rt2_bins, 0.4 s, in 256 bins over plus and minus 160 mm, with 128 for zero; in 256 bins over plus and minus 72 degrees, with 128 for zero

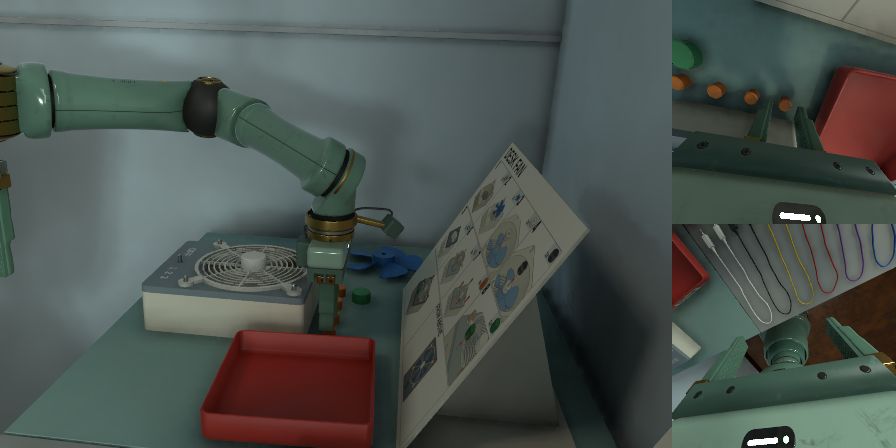R 441 -87 1014, 0 0 -100, 0 -100 0, 110. L 580 363 815, 0 0 -100, 26 -97 0, 32. Base. Camera 861 -351 1205, -34 89 -31, 93 37 3

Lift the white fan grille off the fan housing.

0 128 128 128 128 128 128 0 96 136 182 128 128 128 121 128 128 128
